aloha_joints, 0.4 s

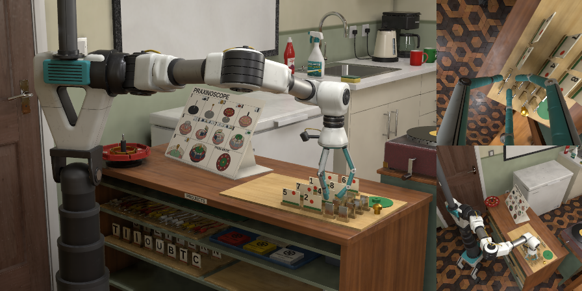R joints 76 125 -93 107 94 -72 7, 132 -745 901, 0 0 -100, 90 -43 0, 33, tips 0 -23 199, 19 12 199, -20 12 200. Torso joints 363. Base. Camera -1827 -902 1543, 94 24 -25, 24 -97 0
[1.328, 2.181, -1.623, 1.872, 1.633, -1.260, 0.124, 0.19, 0.000, -0.023, 0.199, 0.019, 0.012, 0.199, -0.020, 0.012, 0.200, 0.363, 0.000, 0.000, 0.000]

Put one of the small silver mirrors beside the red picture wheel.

[1.328, 2.178, -1.626, 1.872, 1.631, -1.256, 0.128, 0.18, 0.000, -0.021, 0.199, 0.018, 0.011, 0.199, -0.018, 0.010, 0.200, 0.363, 0.000, 0.000, 0.000]
